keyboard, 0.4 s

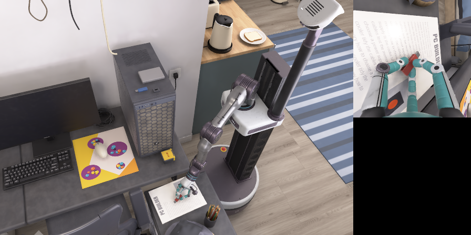R 71 1560 683, -46 70 -54, -89 -35 30, 13, tips 0 -15 123, 7 4 120, -14 8 123. Camera 1584, 3 78 62, 100 -4 0

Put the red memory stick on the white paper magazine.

> r3 i1 l1 z8 thumb 0 -8 2 index 5 3 1 middle -9 7 3
